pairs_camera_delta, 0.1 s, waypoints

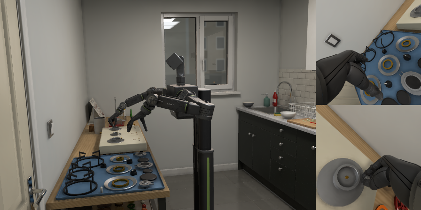R -405 186 2446, 3 99 14, -99 5 -15, 3, tips 14 30 104, 20 43 106, 4 48 105, -8 36 47, -18 35 42. L -116 144 1549, 3 99 14, 100 -2 -9, 81, tips 13 10 103, 18 -89 104, 3 -90 105, -11 -90 102, -24 -88 86. Base. Camera 609, -3 -99 -14

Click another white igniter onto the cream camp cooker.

R: position x=+0 y=+4 z=-1 rotation rx=-0.4 ry=+0.0 rz=-0.4 grip=-2 thumb thumb_x=-1 thumb_y=+10 thumb_z=-4 index index_x=-1 index_y=-3 index_z=-1 middle middle_x=+1 middle_y=-5 middle_z=-2 ring ring_x=+0 ring_y=-1 ring_z=+1 little little_x=+1 little_y=-1 little_z=+1 | L: position x=+0 y=+0 z=+0 rotation rx=+0.1 ry=+0.0 rz=+0.0 | base forward=+0 left=+0 turn_left=+0.0
